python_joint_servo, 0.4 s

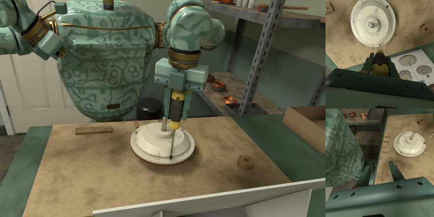R joints 93 65 -51 132 -78 90 -54, 351 -139 254, -11 69 -71, 99 16 0, 50. L joints 114 7 -82 57 141 -131 56, 604 49 210, 0 1 -100, 69 73 1, 33. Torso joints 227. Base. Camera 997 -196 471, -77 41 -48, 42 90 9
right.servo_j([1.617, 1.133, -0.893, 2.299, -1.362, 1.564, -0.948])
right.gripper.move(0.050)
left.servo_j([1.991, 0.116, -1.433, 0.998, 2.468, -2.278, 0.973])
left.gripper.move(0.033)
torso.move(0.227)
base.move(0.000, 0.000, 0.000)

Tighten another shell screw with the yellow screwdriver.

left.servo_j([1.881, 0.093, -1.212, 0.998, 2.421, -2.500, 0.159])
left.gripper.move(0.023)
